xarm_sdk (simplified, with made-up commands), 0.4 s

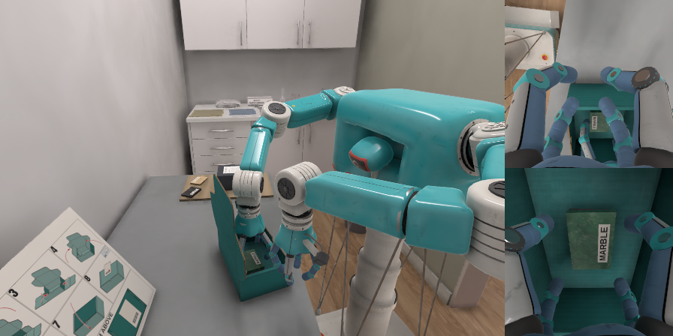R 498 30 854, 0 0 -100, -76 65 0, 90, tips 0 -51 123, 52 0 123, 0 52 123, -51 0 123. L 448 215 937, 0 0 -100, 63 77 0, 36, tips 0 25 123, 24 0 123, 0 -25 123, -25 0 123. Base. Camera 647 620 1374, -24 -89 -40, -96 27 -1
right.set_servo_cartesian([498.3, 29.6, 854.4, -179.9, 0.2, -130.3])
right.set_gripper_position(604)
right.move_thumb(0.0, -51.4, 123.1)
right.move_index(51.6, 0.0, 123.1)
right.move_middle(0.0, 51.6, 123.1)
right.move_ring(-51.5, 0.0, 123.0)
left.set_servo_cartesian([447.7, 214.6, 937.1, 179.8, -0.1, 140.6])
left.set_gripper_position(244)
left.move_thumb(0.0, 24.8, 122.9)
left.move_index(24.5, 0.0, 123.3)
left.move_middle(0.0, -24.7, 123.2)
left.move_ring(-24.7, 0.0, 123.2)
base.move(0.0, 0.0, 0.0)

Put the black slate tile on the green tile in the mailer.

right.set_servo_cartesian([497.0, 29.6, 916.1, -180.0, 0.1, -130.3])
right.set_gripper_position(603)
right.move_thumb(0.0, -51.6, 123.1)
right.move_index(51.7, 0.0, 123.1)
right.move_middle(0.0, 51.2, 123.1)
right.move_ring(-51.6, 0.0, 123.0)
left.set_servo_cartesian([447.5, 214.6, 937.2, 179.7, -0.1, 140.6])
left.set_gripper_position(245)
left.move_thumb(0.0, 25.0, 123.0)
left.move_index(24.8, 0.0, 123.4)
left.move_middle(0.0, -25.0, 123.3)
left.move_ring(-25.1, 0.0, 123.3)
